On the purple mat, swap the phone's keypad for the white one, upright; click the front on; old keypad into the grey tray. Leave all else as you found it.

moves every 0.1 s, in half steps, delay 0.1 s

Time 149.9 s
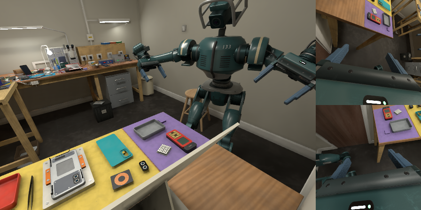C526 R497559449544566440421497438110e476551551 L593552371426567495461463584110e684562404

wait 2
B501498502
B502495504
B503492506
B504490508
B505487510
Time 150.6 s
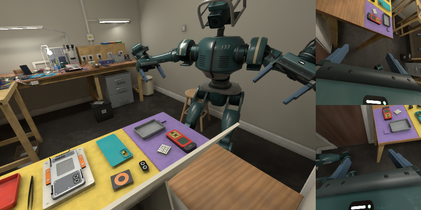C526 R495559449545566440422497438110e474551551 L593552371426567495460463584110e683562405

B506485512
B507483514
B508481516
B509478518
B510476519
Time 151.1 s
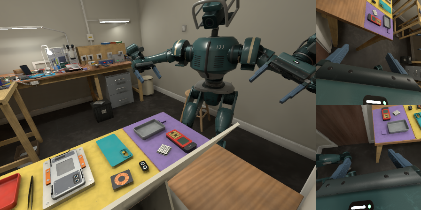C526 R490559446547566442425496434110e463551547 L591552373427567491456463582110e679562411

B510475521
B511473523
B512471524
B514468526
B514467527
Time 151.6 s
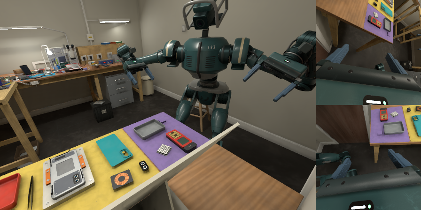C526 R480559440552566447431497428110e446551539 L586552376428567485449463578110e672562420

B514466528
B515465529
B516463531
B516462531
B516461532
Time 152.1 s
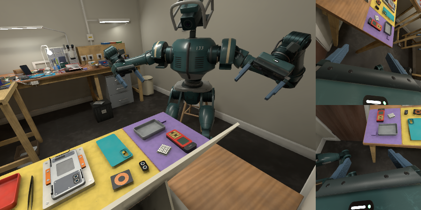C526 R468559432558566452439497421110e425551527 L581552379430567477441463572110e662562432

B517460533
B517460534
B518459534
B518459534
B518458534
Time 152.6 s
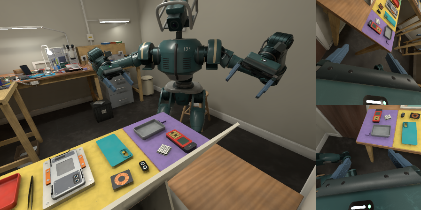C526 R456559421563566460449496414110e402551510 L574552382433567469433463565110e648562445

B518458534
B518458534
B518459534
B517459534
B517459534
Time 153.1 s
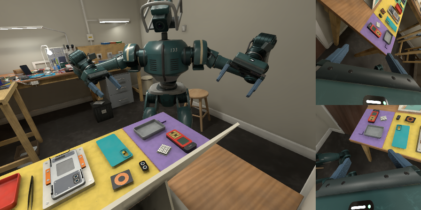C526 R445559409567566467459497409110e380551490 L567552384437567462426463557110e633562455

B517460533
B517461533
B516462531
B516463531
B515464530
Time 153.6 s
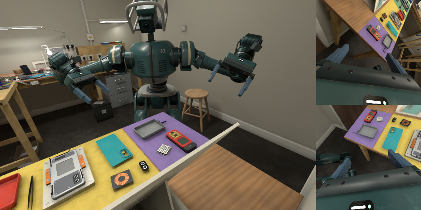C526 R436559395571566476471497404110e362551468 L560552386442567454420463547110e617562464

B515466528
B514467527
B513469526
B512470525
B512472523
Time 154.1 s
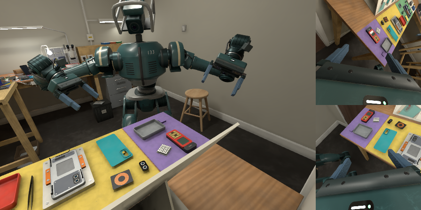C526 R429559382573566483481497402110e348551448 L554552386447567448415463538110e602562470

B511473521
B510476520
B509478518
B508480516
B507482515
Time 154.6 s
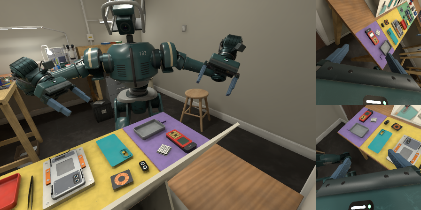C526 R426559374574566488487497401110e339551432 L550552386451567445413463532110e591562473

B506485513
B505487511
B504489509
B503492507
B503494504
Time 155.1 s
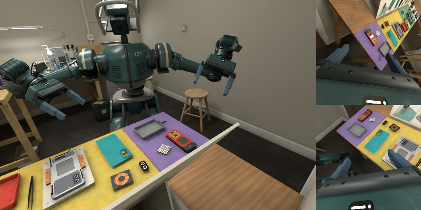C526 R424559368574566492492497400110e335551422 L547552386453567443411463528110e584562475

B502497502
hold
hold
R507500501494494501460 L497506490498506496460
R513502500483484502460 L490514478496512493460
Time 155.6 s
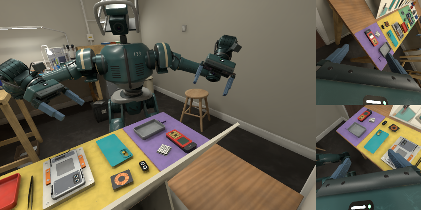C526 R423559367574566492493496400110e334551420 L547552385454567442411463528110e583562475

R526504497470472503460 L482528459493520488460
R536506499459462504465 L476538444490528485460
R546508497447452506500 L471548429487538480460
R554508498439444509500 L467556418484544475460
R558508498434438509500 L465558414483548473460
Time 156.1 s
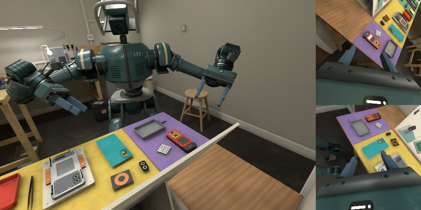C526 R431560366574567493520468407072e339555415 L542560374450569448416476548073e579566463

R558510498434438509500 L465558414483546473460
R555510497434438509500 L469552423485540476460
R555508497435438510500 L473544435487534480460
R555510497435436510500 L481532453490526485463
R556510499433436511500 L490522469492516490500
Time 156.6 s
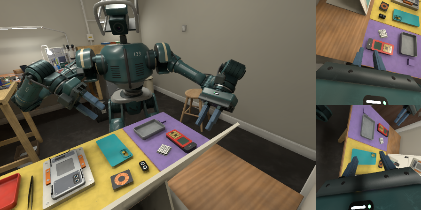C526 R446562366571570494564432464064e351560404 L533574354446573458439500579028e568568443

R556510499433436511500 L497510486
R557508496434436513500 L500504496499502498500
R554510495435436515500
R555510497435436515500
R555512497434434518500
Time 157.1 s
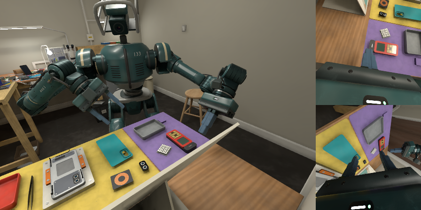C526 R460565364567574492569443544064e364560396 L531577350446574460445505583000e566568439

R555512497434432518500
R555510497435432519500
R554510495436432521500e548476479
R554512495436432524500e550472479
R554512495436432524500e549472482
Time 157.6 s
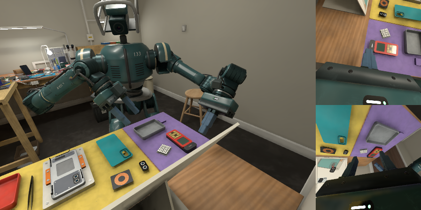C526 R475568363559579486529495596064e377556389 L531577350446574460445505583000e566568439

R556512494437430526500
R556512494437428530500
R554512495436428533500
R553512494436428533500
R553512494438428536500
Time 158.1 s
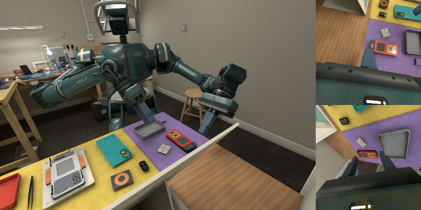C526 R491572361549583474456550575064e391549385 L531577350446574460445505583000e566568439

R555512493437428539500
R553510494438430541500
R553510494437428543500
R553510494441430546500
R553510494441434546500
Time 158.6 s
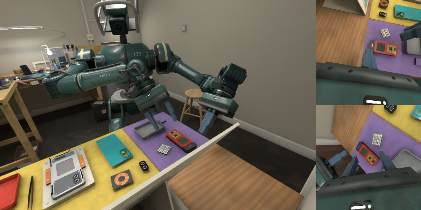C526 R505575359540581458410544499064e406540384 L531577350446574460445505583000e566568439

R547508495448442542500
R538506495457450537500
R528504496468464529500
R517502498478478519500
R509500500489488508500
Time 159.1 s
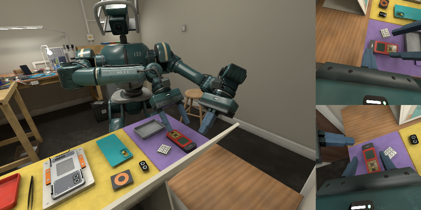C526 R514577358536576445413505451064e420532387 L531577350446574460445505583000e566568439

hold
hold
hold
R501510497 L492504498
R502520495502498499500 L483510493500498500500
R503534489e497514499 L472518490500496500500
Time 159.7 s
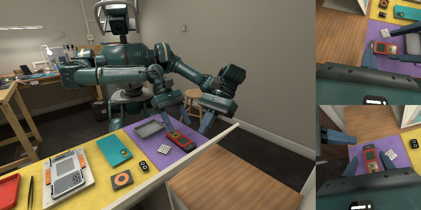C526 R516578357536574443416500446064e421532387 L530577350446574460445505583000e566568439

R502540487500496500500e497516499 L466524487500496500500
R504538491500496500500e502518499 L466528487
R503530494e500514500 L471528489500498500500
R502518499 L482522492
R500514500 L491520496
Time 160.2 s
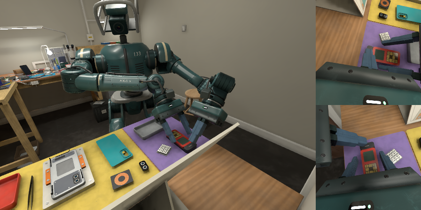C526 R516587355538574445417500444064e421536387 L522584347447574458443505582000e563571438

L496514497
L497510499
hold
R500500500
R500500500500500500473
L498506501
